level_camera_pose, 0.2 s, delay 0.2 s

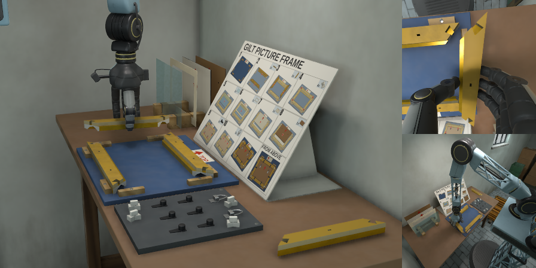R -217 464 1545, 0 100 0, -24 0 97, 36, tips 0 -31 176, 30 28 178, 0 28 178, -30 28 178. Base. Camera 538, 0 31 95, 100 0 0
R446616636500600500476500597036t500500500i500500500m500500500r500500500 B500500500

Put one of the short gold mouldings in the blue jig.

R448621629500600500463500593021t500523492i500488497m500489497r500489496
